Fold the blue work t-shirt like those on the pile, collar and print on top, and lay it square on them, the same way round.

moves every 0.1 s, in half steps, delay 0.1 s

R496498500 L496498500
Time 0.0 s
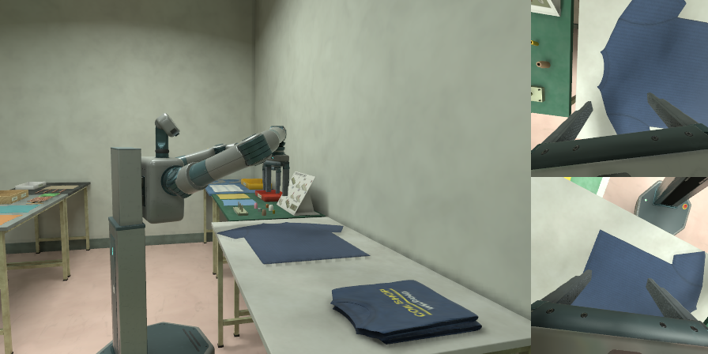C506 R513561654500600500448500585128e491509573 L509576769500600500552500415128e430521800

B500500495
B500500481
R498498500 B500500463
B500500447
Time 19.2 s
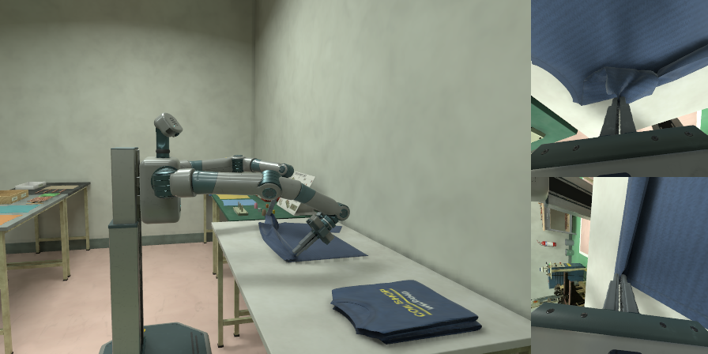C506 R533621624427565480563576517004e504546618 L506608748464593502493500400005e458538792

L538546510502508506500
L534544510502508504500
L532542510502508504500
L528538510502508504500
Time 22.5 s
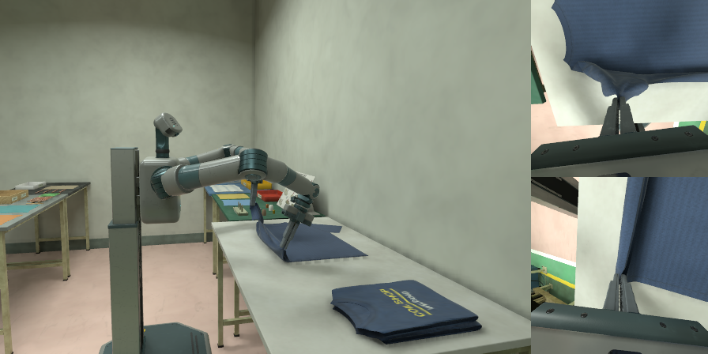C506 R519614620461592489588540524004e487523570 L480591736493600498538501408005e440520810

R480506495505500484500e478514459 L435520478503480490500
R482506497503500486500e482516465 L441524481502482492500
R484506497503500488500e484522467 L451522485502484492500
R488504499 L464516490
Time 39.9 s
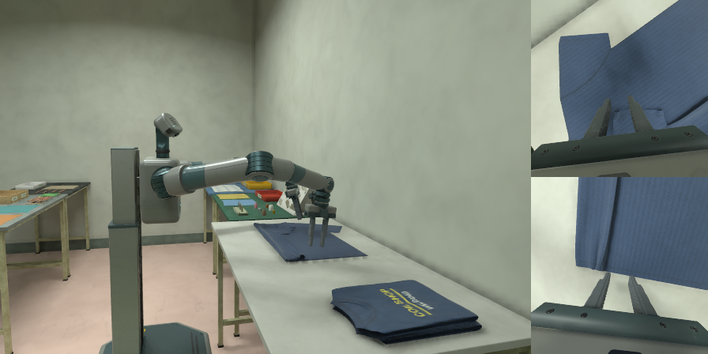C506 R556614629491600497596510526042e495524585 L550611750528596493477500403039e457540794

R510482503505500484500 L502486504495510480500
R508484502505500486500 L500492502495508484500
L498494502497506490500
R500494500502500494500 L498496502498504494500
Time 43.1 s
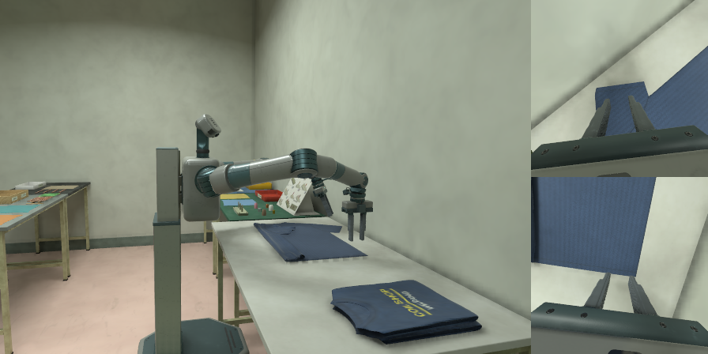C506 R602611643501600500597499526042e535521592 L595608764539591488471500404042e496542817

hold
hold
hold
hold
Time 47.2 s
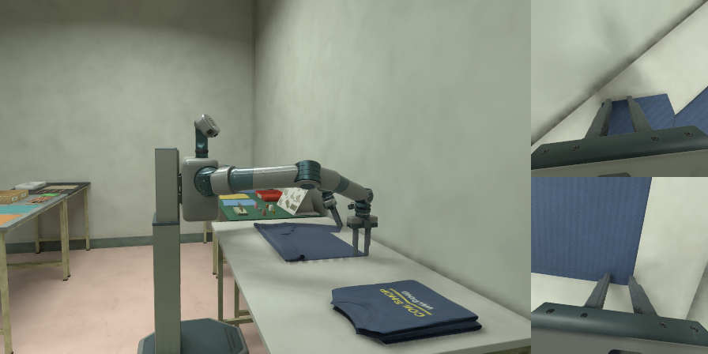C506 R609628645500600500597500526039e541533600 L611628768539591487470500405036e504555803

R492504500500500500497 L496502498500500500497
R490504497
R490504497500500500496 L496502498500500502493
R490504497 L496502498
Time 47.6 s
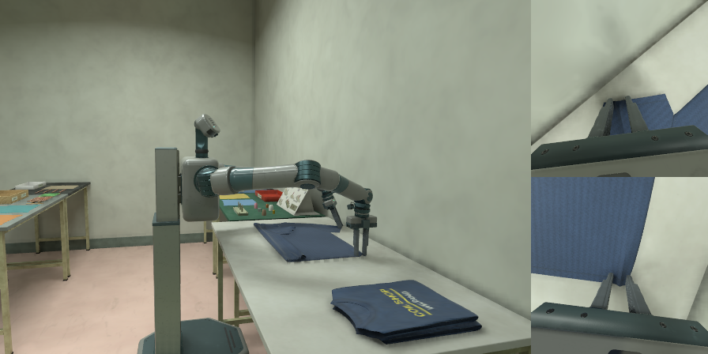C506 R608628645500600500597500526026e541533599 L611628767539591487470500405029e504555803

R490504497500500500495 L496502496500500502490
R490504497 L496502496500500500500
R490504497500500500496 L496502498500500500496
R488504497 L496502498
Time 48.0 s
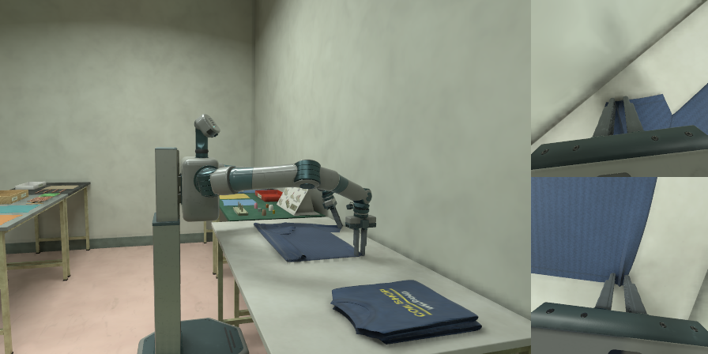C506 R607628644500600500597500526017e540533598 L611628767539591487469500405016e504555803

R490504497500500500495 L496502498500500500496
R490504497
R490504497500500500497 L496502498500500500497
R488504497 L496502498
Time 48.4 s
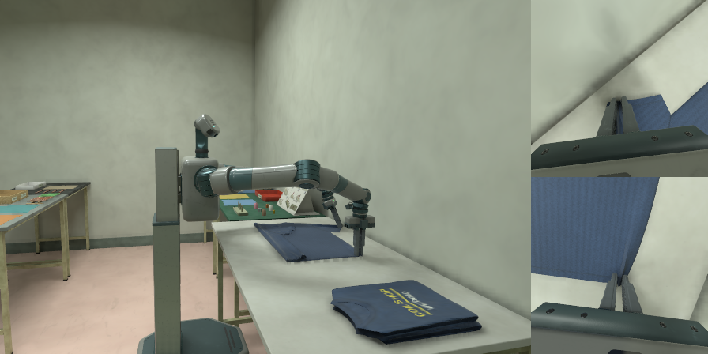C506 R606628644500600500597500526008e540532597 L611628766539591487469500405007e504555803

R488504497500500500497 L496502498500500500497
R488504497 L496502496
R490504497
R490504497 L496504496
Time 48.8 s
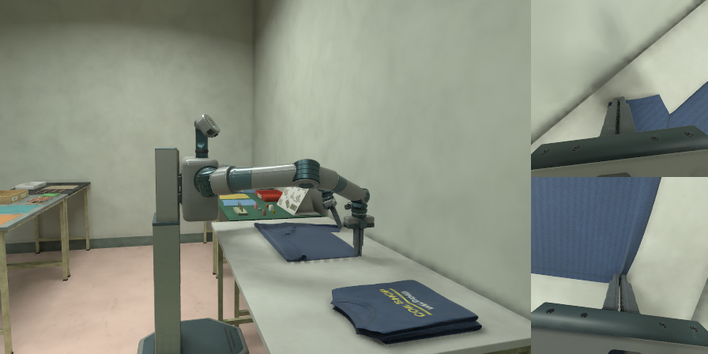C506 R605628644500600500597500526005e540532596 L611628766539591487469500405004e504555803

R490504497e502496506
R490504497500500500490e502498504 L494504498500500500490
hold
hold
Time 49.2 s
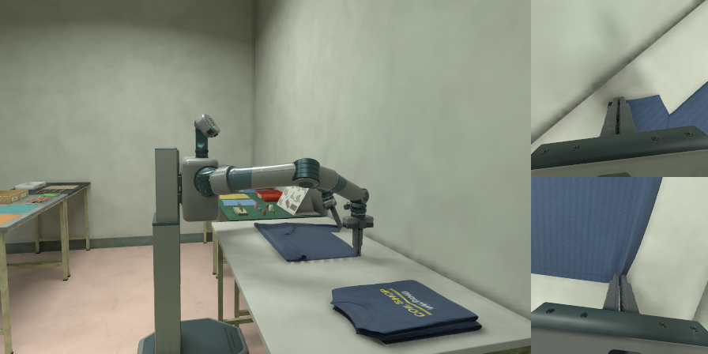C506 R604628644500600500597500526004e539531596 L611628765539591488469500405004e504555803

L496504500
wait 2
R496498500 L492492498500498502500
R496494500500500498500e500512496 L488480497500496502500
R496490500e497514490 L484468497
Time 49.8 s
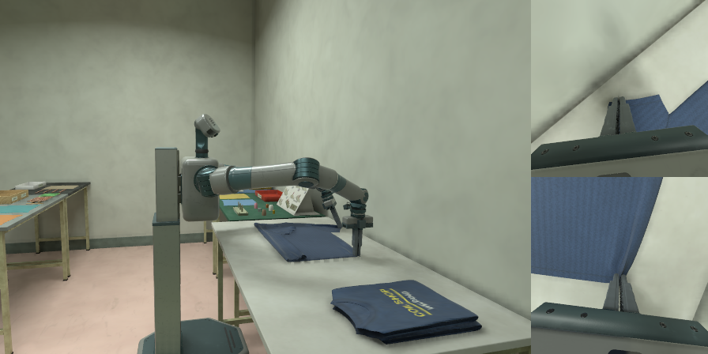C506 R604628643500600500597500526004e539531596 L610627765539591488470500405004e504555803

R494484498500500496500e495510486 L482456497500494500500
R494478500500500494500e495506486 L476452497500494500500
R494476500502500494500e493498486 L474450497500492500500
R494478500502500492500 L470448498500492500500
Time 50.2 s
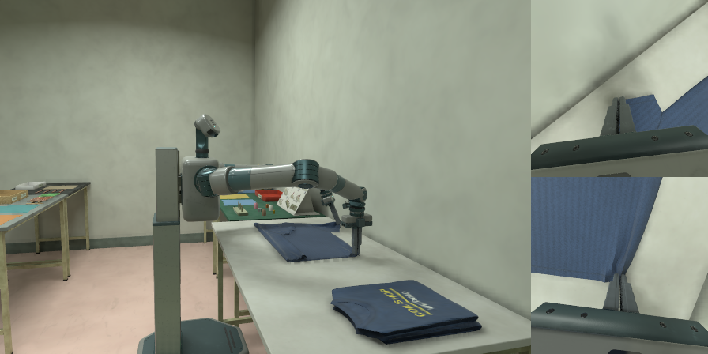C506 R603626643503600500597497526004e538531593 L608621765539591489473500404004e503551805

R492478500502500492500 L468448496500492500500
R492478500502500492500 L464444496500492500500
R490476499502500492500 L458442496498492500500
R490474499503500490500 L454438493498488500500e483458523
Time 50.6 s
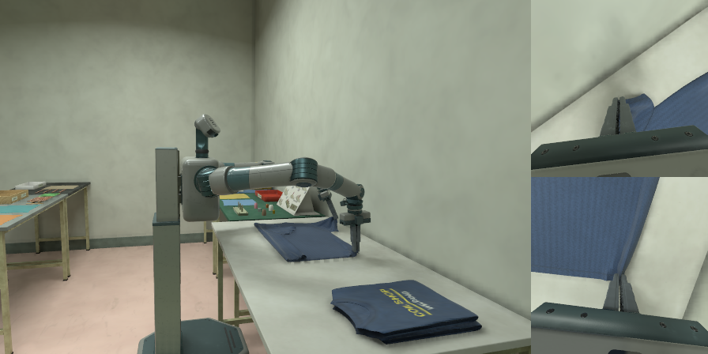C506 R603623643507600502596493526004e536530589 L603613764540591491477501403004e501546809

R488474499503500488500 L448434491498484498500
R486476497503500486500 L442432491498480496500
R484476495505500484500 L436430490500478496500
R482476495505500482500 L430434490500476496500
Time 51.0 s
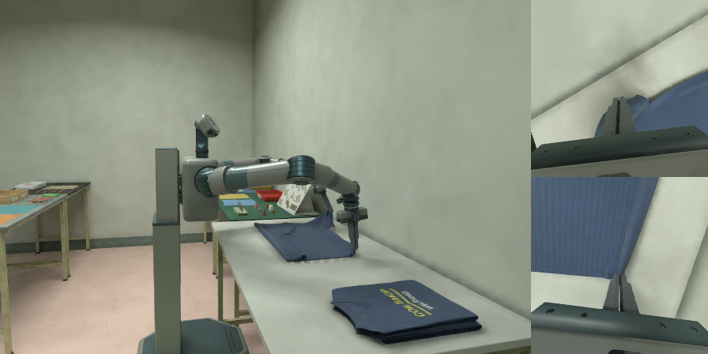C506 R601620643513599503596487526004e533527585 L595603763543590494486500401004e497538814

R480478495505500482500 L426442490498476496500
R478480495505500482500 L420458490498474494500
R476482497505500480500 L414470489500474492500e472472527
R474484497505500478500 L406482491501472490500e472476527
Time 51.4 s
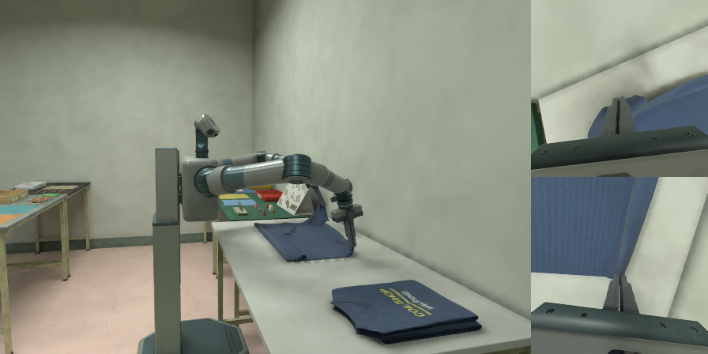C506 R598617642523597506594477525004e529526578 L584594761546589500499500400004e492532820

R472484496507500476500e467510452 L400488490501470490500e477478521
R468488494507500476500e465522448 L400490490501468488500e481484517
R468488494507500476500e463530448 L402494491501468488500e487486511
R470492492507500476500 L410496493503470490500
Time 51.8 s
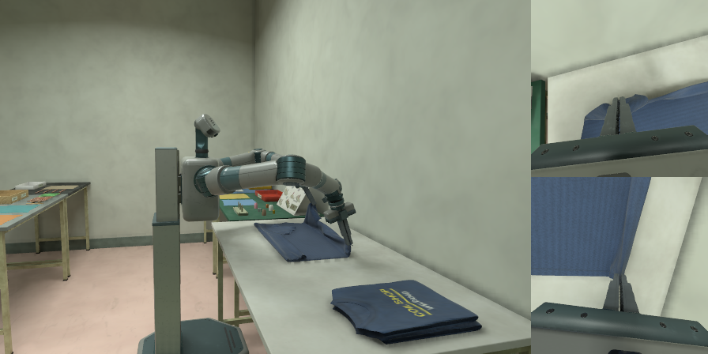C506 R594614641536593510590463524004e521528568 L567592759552585509518500402004e487527824

R472496492507500476500 L420502494503474490500
R472500494505500478500 L430510494502478492500
R472502496505500478500 L438518493502480492500
R474504497505500480500 L446528495502482492500
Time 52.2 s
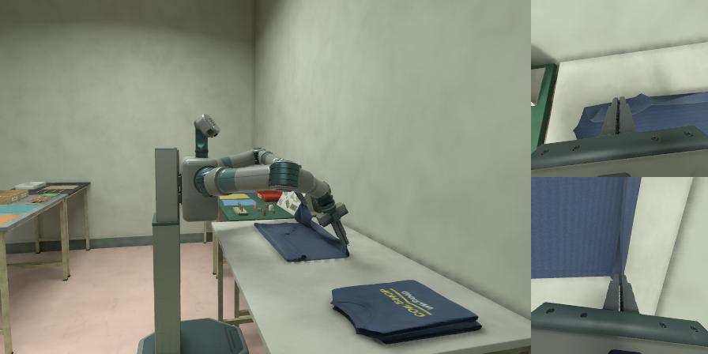C506 R590614639546588512585452523004e517531562 L556593758554582516529500404004e487527824

R474506497505500480500 L450534495502482492500
R474508495505500480500 L452538495502482492500
R476508495505500480500 L454538495504482492500
R478510495505500480500 L456540494504482492500e530524472
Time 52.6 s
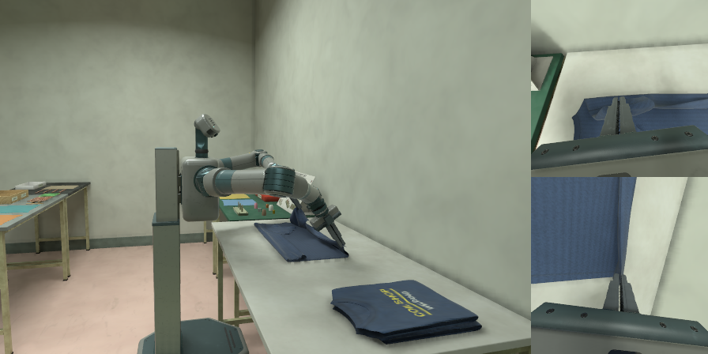C506 R586616638556581515579442521004e511536556 L548599757556579524539500408004e490531822

R480510497505500480500 L456540494504482494500
R480508497505500482500 L458538494504484494500
R482508499505500484500 L458538492504486494500
R484508499505500484500 L460536492504486494500
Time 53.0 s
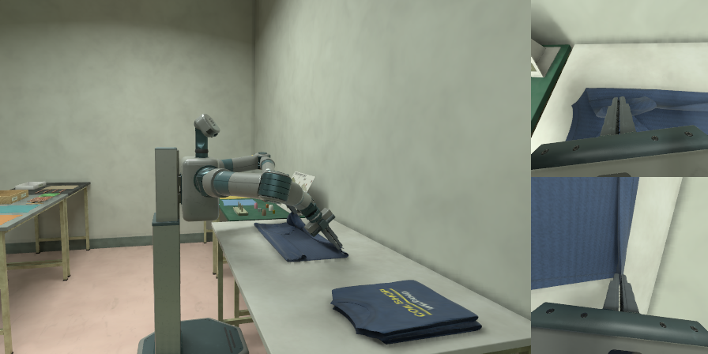C506 R583618638564575517573434519004e508541552 L542606755556577531547500412004e495535817

R484508499505500484500 L460536492504488494500e528518465
R486508497505500486500 L462538494504488494500e530500458
R486508497505500486500e485530489 L464536494502488494500e528486456
R488508497503500486500 L468534494502488494500e531480450
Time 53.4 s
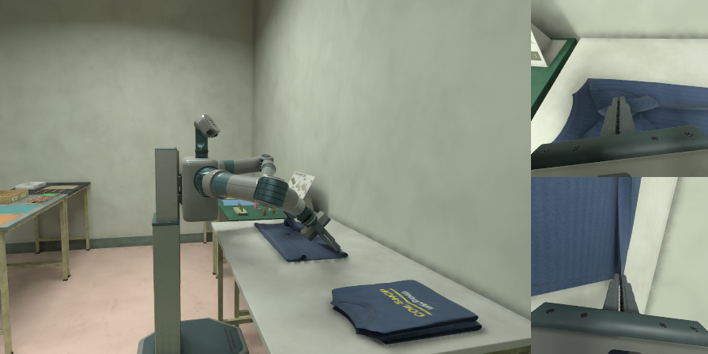C506 R581619637569570519567428518004e505544550 L536611754557574536553501415004e499536811

R488510499503500488500 L468536494502490494500e526500457
R490506499503500488500 L470534494502490496500e524518459
R490506499503500490500 L472534494502490496500e522532469
R492506502503500490500e488530493 L476530497502492496500e518534471
